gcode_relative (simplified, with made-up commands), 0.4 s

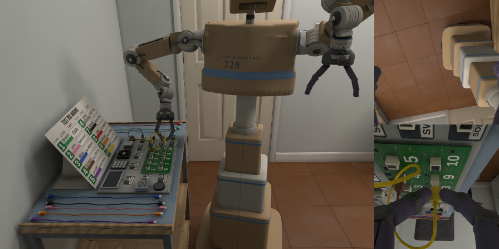R 190 -376 73, 62 14 -77, -21 98 1, 6, tips 0 -13 146, 0 10 146. L 360 303 416, 0 0 -100, 0 -100 0, 126, tips 0 75 146, 0 -74 147. Base. Camera 1364 98 772, -86 -26 -45, -27 96 -5

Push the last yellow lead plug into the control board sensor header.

T1 G91 G1 X-0.5 Y-0.8 Z-6.7 A0.4 B-0.4 C0.7 S0.0
